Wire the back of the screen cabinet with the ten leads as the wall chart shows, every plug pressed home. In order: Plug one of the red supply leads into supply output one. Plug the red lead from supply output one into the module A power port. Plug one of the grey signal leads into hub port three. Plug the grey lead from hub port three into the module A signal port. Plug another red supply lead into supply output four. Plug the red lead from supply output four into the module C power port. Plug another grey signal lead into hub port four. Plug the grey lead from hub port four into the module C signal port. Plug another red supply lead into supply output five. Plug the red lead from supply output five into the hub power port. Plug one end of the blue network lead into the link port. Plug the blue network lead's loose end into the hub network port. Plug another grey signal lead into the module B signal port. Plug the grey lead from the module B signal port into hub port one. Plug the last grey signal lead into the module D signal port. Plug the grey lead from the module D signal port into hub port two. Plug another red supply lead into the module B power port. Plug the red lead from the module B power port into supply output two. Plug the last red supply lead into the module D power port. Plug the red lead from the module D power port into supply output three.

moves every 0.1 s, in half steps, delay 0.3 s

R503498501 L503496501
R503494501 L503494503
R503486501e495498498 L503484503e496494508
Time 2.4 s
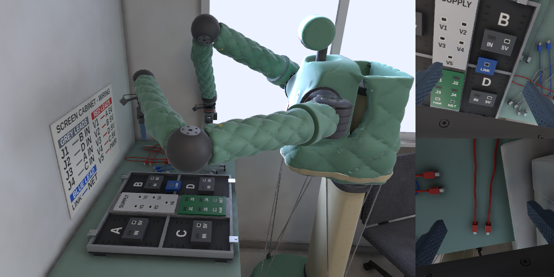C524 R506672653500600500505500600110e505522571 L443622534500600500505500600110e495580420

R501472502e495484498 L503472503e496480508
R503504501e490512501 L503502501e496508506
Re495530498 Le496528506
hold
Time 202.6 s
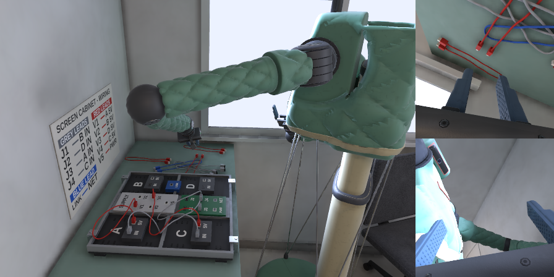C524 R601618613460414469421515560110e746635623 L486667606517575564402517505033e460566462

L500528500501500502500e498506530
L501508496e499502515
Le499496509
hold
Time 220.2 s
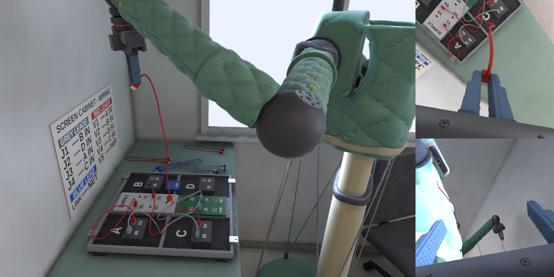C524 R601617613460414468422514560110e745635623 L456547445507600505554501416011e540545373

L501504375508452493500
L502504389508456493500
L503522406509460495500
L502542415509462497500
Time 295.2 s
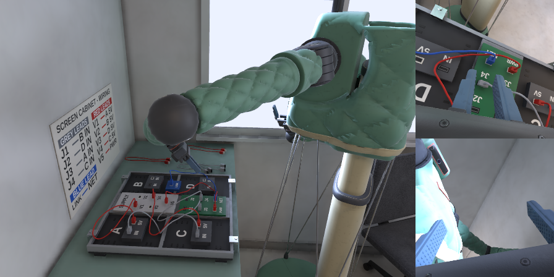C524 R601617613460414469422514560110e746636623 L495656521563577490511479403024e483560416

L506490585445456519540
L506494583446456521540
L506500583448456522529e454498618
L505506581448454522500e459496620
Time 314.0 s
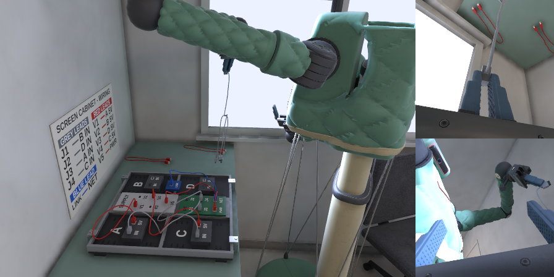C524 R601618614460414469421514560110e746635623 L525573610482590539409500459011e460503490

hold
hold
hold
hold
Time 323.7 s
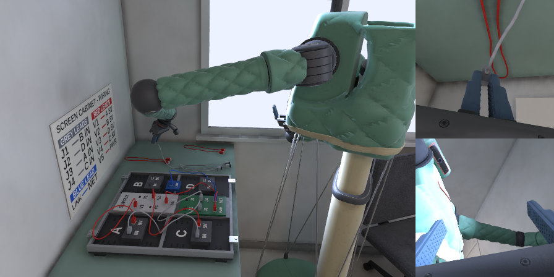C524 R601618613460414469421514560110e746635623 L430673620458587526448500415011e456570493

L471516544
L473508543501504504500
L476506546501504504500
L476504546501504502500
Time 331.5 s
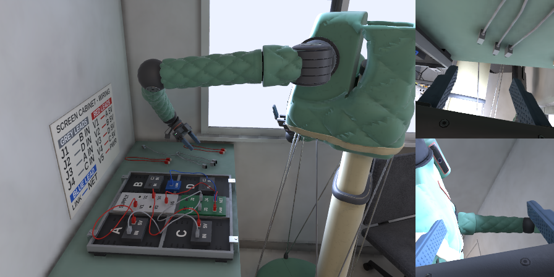C524 R601618614460414469421514560110e746635623 L489672608567568471539500592071e456559522

L531552474500512500460
L536564469503514501460
L535568467503516501475e511564500
L529558473501514502500e511562496
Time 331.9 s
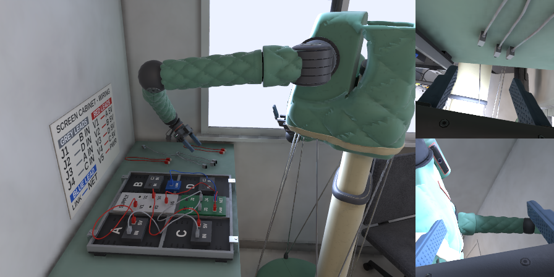C524 R602618614460414469421514560110e746635623 L491675607567568469542500591068e456560523

L521546480e510548505
L514534487
L510530492
L507528495
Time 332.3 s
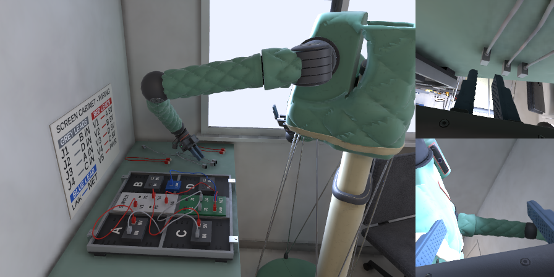C524 R602618614460414469421514560110e746635623 L498688601563569463551500586021e458571523

L503516497
hold
hold
L501498497502500499479
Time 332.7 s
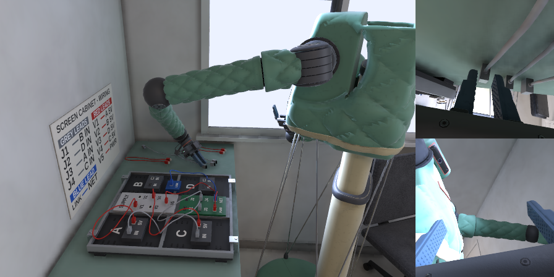C524 R602618614460414469421514560110e746635623 L500695600562569462551500586021e459576524

hold
hold
hold
hold
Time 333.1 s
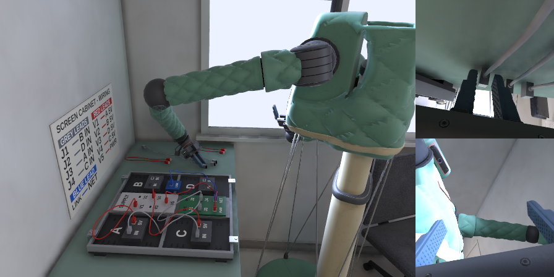C524 R602618614460414469421514560110e746635623 L500696599562569463551500586021e459577524

hold
L501476496
L499452496
L496432501e490458495
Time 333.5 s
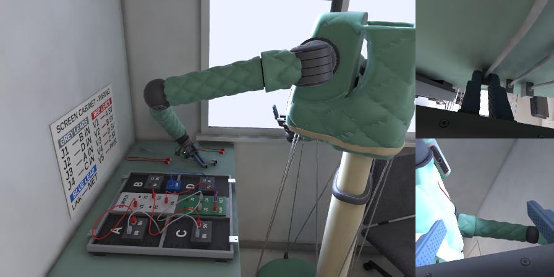C524 R602618614460414469421514560110e746635623 L500697599562569463551499586011e459577524

L495424504e489450500
L486412513501502504500
L474406522503500508500
L465398527505500509500
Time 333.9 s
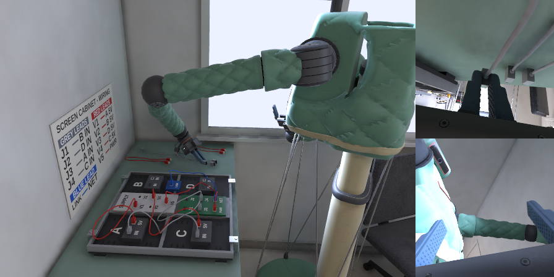C524 R601618614460414469421514560110e746635623 L500689599562569463551499586011e458572521

L463396528505500509500e493434498
L464394530505500509500e495428504
L466396529505500509500e498432505
Re492502501 L467396528507500508500e499440498
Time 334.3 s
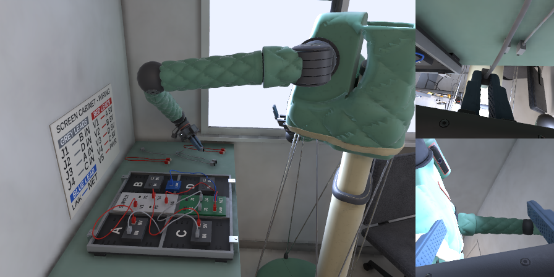C524 R602618614460414469421514560110e746635623 L496673603560572464551500586011e455559520

L469390526507500508500e500436494
Re494514502 L473394520505500509500e501440496
L476390517505500509500e502440495
L480390515505500509500e504436492
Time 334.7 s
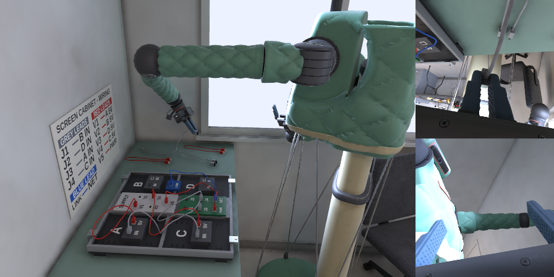C524 R602617614460414469421514560110e746634623 L487649610554577467552500586011e454543518

L484398510505500509500e505442490
L489396506505500509500e506444487
L493394505505500509500e508442487
L496396501505500509500e509442484
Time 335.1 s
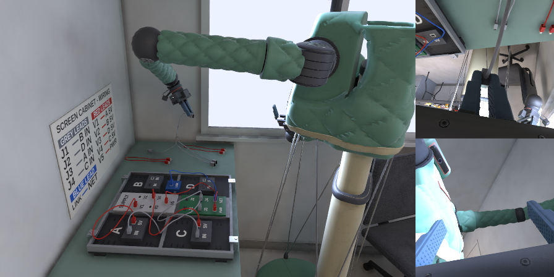C524 R602618614460414469421514560110e746635623 L482628615549582471552500586011e455529516

L498394501505500507500e510444486
L499394498505500507500e511446483
L503400497505500507500e513446483
L514406491505500509500
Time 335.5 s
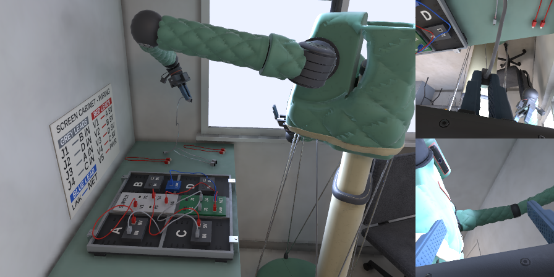C524 R602618614460414469421514560110e746635623 L480607616544586474552500586011e457516512

L531416485505500507500
L547440477
L558460471e507476483
L565476469e507478485
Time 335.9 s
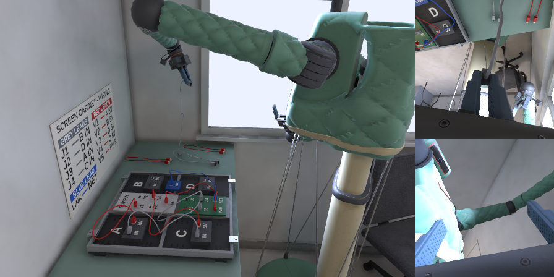C524 R602618614460414469421514560110e746635623 L480589616540589477551500586011e459504507

L568480470e505482485
L568482470500500500500e504490488
L562478472e504488488
L562478470e506486487
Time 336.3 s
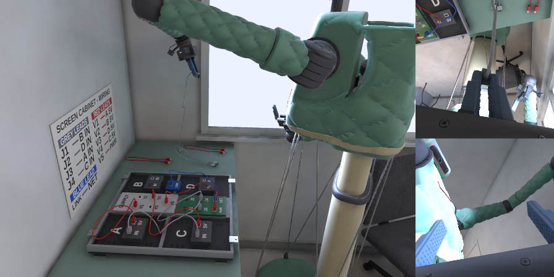C524 R602618614460414469421514560110e746635623 L492577611537590478552500586011e461497501

L558476473e505488490
L558476473e506486492
L557474474e507482491
L553476475e507484491
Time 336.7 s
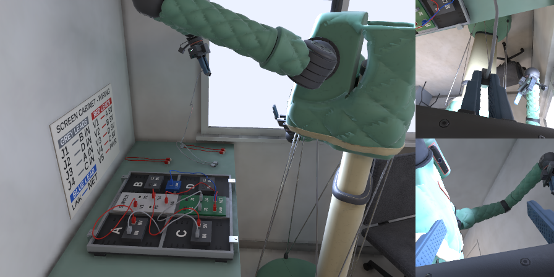C524 R602618614460414469421514560110e746635623 L505574606537590478552500586011e463494498

L547478477e504490494
L529486486e501496497
hold
hold
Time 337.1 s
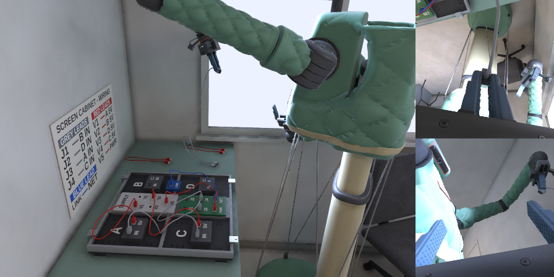C524 R602618614460414469421514560110e746635623 L516569601537590478552500586011e465490495

hold
hold
hold
L502496495
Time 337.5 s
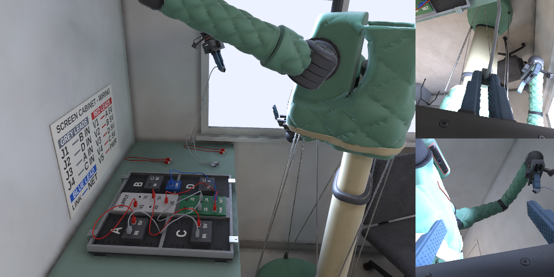C524 R602618614460414469421514560110e746635623 L520568600537590478552500586011e465489495

hold
hold
hold
hold
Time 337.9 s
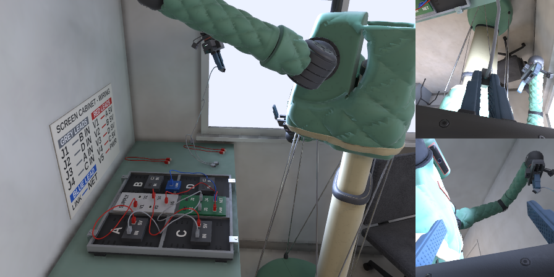C524 R601618614460414469421514560110e746635623 L520568600537590478552500586011e465489495

L495496480
L488494464
L479492446e499510443
L476490436e503506435
